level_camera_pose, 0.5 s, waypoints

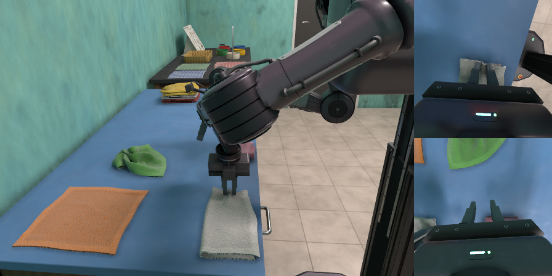R -39 420 975, -35 94 2, 6 1 100, 32. L 45 506 756, 2 98 18, 100 0 -8, 15. Base. Camera 1285, -2 41 91, 100 4 0
R490605494465594502506501600032 L511626439502598518600500492015 B500500500

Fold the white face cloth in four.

L511627439501598517600501493010 B500499500
